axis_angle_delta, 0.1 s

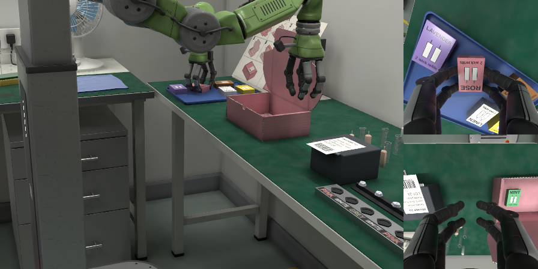R 497 -209 912, 0 0 -100, -2 100 0, 21, tips 19 -19 147, 18 18 146, -18 18 147, -18 -18 146. L 472 428 775, 0 0 -100, 86 50 0, 40, tips 19 28 146, 18 -28 146, -18 -28 146, -18 28 146. Base. Camera -285 -1436 1281, 36 88 -32, 93 -37 2

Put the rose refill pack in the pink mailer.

right position: 0.0 0.0 0.0; gripper: 2.1; thumb: 0.0 0.0 0.0; index: 0.0 0.0 0.0; middle: 0.0 0.0 0.0; ring: 0.0 0.0 0.0
left position: 0.0 0.0 3.1; gripper: 2.5; thumb: 0.0 -1.6 -0.4; index: 0.0 2.2 -0.7; middle: 0.0 2.2 -0.7; ring: 0.0 -2.2 -0.7
base: 0.0 0.0 0.0
